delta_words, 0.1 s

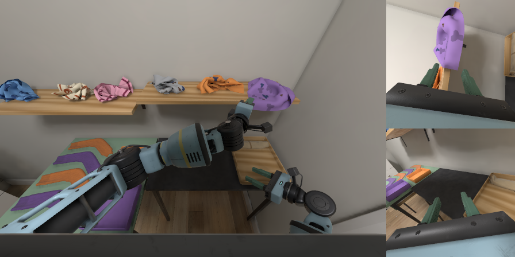R 252 515 278, -65 34 67, 72 1 69, 50. L 221 282 441, 54 8 84, -5 100 -5, 55. Base. Head 0 42. Camera 679, 0 67 74, 100 0 0

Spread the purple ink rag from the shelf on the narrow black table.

R right 0 L right 8 away 13 B500500500
